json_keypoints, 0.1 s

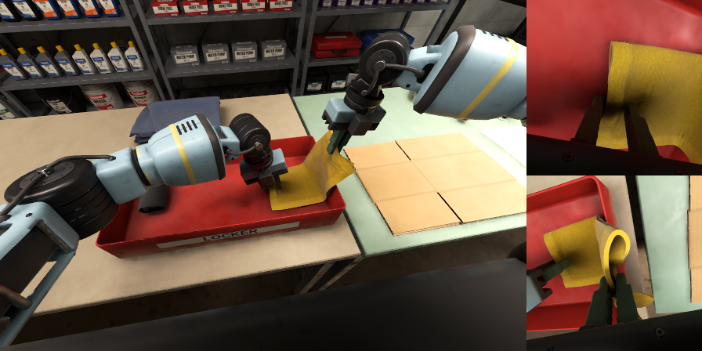R 514 -241 973, 0 14 -99, 2 -99 -14, 7. L 510 -89 846, 0 -27 -96, 2 -96 27, 28. Base. Head -9 52. Camera 178 -12 1329, 61 -9 -78, -15 -99 0
{"right": {"points": [513.7, -257.9, 1091.9, 513.3, -227.5, 975.0, 513.8, -254.2, 971.2]}, "left": {"points": [509.6, -56.6, 961.3, 510.4, -111.8, 852.1, 509.5, -66.0, 839.3]}, "base": [0.0, 0.0, 0.000], "head": [-0.152, 0.902]}

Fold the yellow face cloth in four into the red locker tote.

{"right": {"points": [512.7, -250.3, 1091.3, 512.8, -223.3, 973.7, 513.4, -249.5, 970.6]}, "left": {"points": [509.9, -54.5, 963.8, 510.2, -112.5, 855.0, 509.0, -57.5, 840.5]}, "base": [0.0, -0.1, 0.000]}
